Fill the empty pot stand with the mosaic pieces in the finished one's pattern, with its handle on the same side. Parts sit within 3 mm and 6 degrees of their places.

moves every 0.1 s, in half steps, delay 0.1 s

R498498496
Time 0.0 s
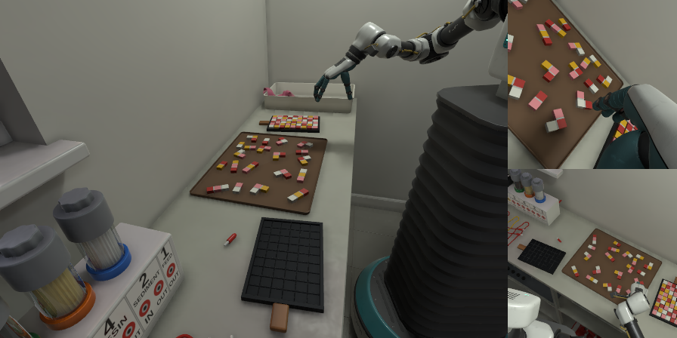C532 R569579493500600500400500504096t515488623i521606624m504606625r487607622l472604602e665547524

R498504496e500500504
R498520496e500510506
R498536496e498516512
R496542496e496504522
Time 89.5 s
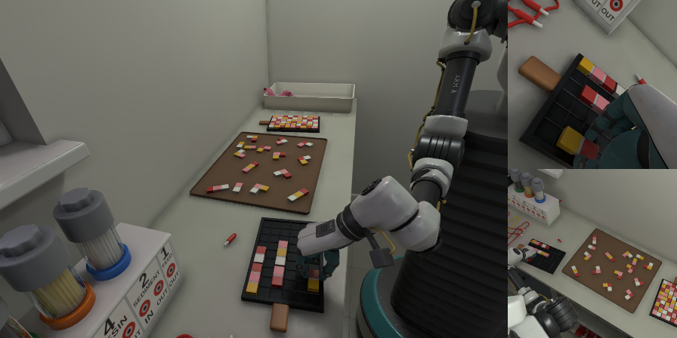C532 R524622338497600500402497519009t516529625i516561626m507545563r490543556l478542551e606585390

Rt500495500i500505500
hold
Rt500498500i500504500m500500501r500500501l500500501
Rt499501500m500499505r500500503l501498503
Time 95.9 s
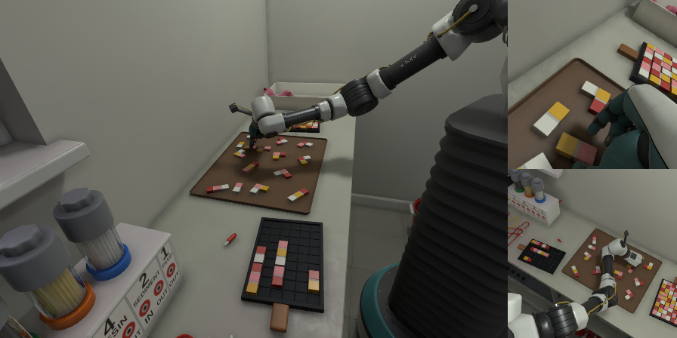C532 R490622492475597506512497599020t515522625i515571626m506543574r490540566l479539560e581570461

R502508498
R504506501
hold
hold
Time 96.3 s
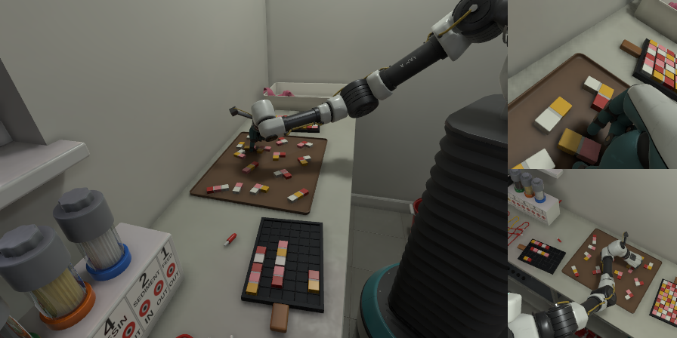C532 R490624492475597506512497599020t515522624i515571626m506543574r490540566l479539560e581570460

hold
Rt500505500i500494500
hold
Rt500505500i500494500
Rt499505500i500493500
Rt499505500i500493500
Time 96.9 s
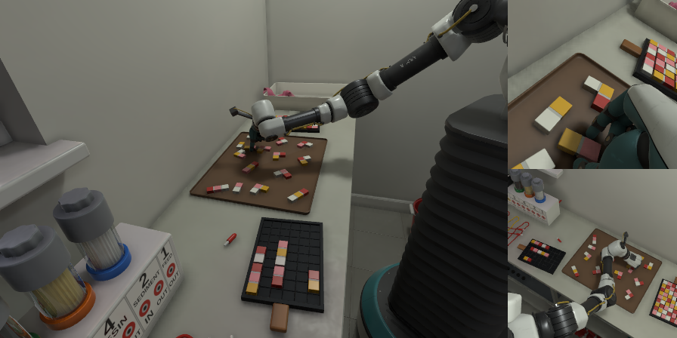C532 R490624492475597506512497599013t515527625i515566626m506543574r490540566l479539560e581570460

Rt500505500i501493500
Rt501503499i501495499
Rt501507498i502492497m500500498r500500498l500500498
Rt501512496i502488495m500500497r500500497
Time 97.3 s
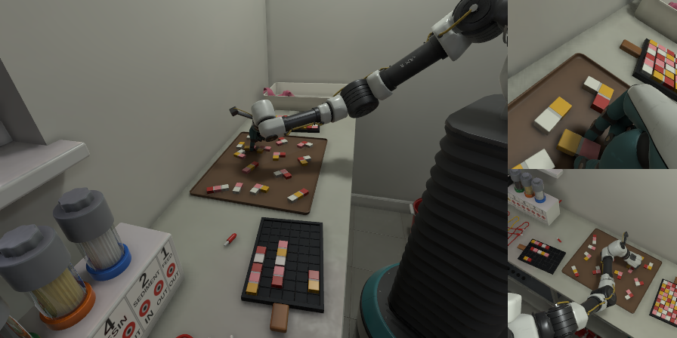C532 R490624492475597506512497599009t515529625i516562627m506543574r490540566l479539560e581570460

Rt501513496m500500497l501500497
R502490498t501514496i501488496m500500497r500500497
R502480498t501513497m500500497r500500497l501501498
R503468496m500500497l500500498
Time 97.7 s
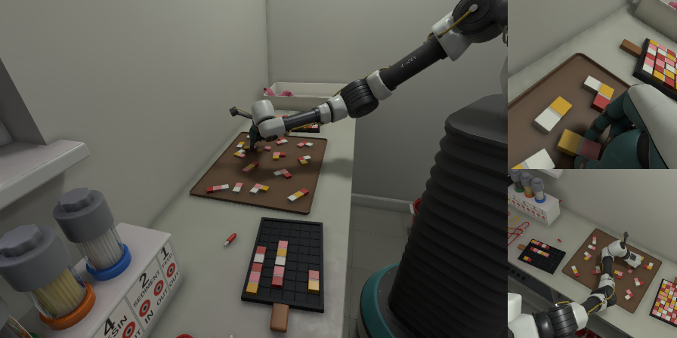C532 R490623492475597506512497599008t515529624i515561625m506544570r490540562l479539557e581570460

R505462495500496502500m500500497r500500497l500500498
R506462487500492502500
R508472475500484500500m500500497r500501497l500501498
R510480459500476500500
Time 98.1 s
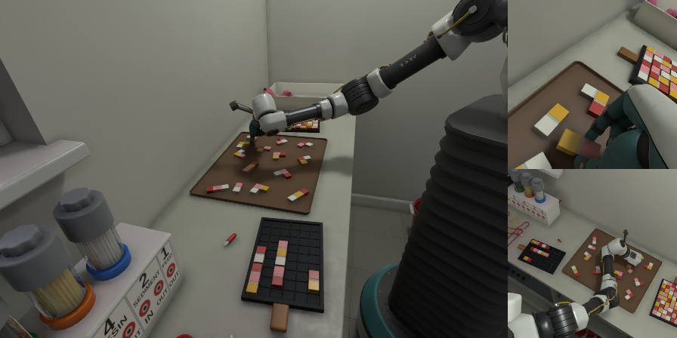C532 R490618491474596505510497600008t515530625i515561625m506544567r491540559l479540554e582570464

R515486446500468500500m500500497l500501498
R516488436500462500500m500501498r499501498l500501498
R517488432500458500500
R517488432500458500500
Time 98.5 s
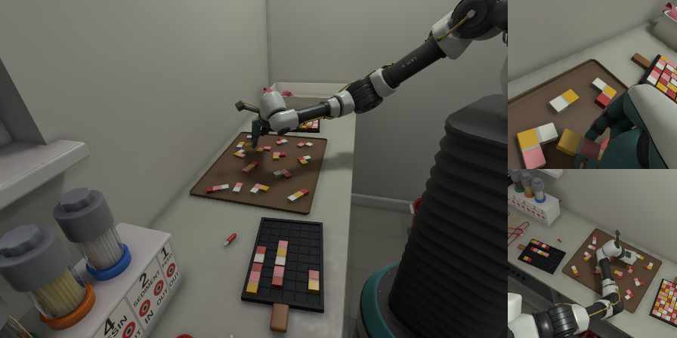C532 R492615481474596500489497599008t515530625i515561626m507544564r490541557l478541552e589571470

R517488432500458500500m500500499r500502499
R515488431500458500500
R515488433498460500500
R515488433498460500500
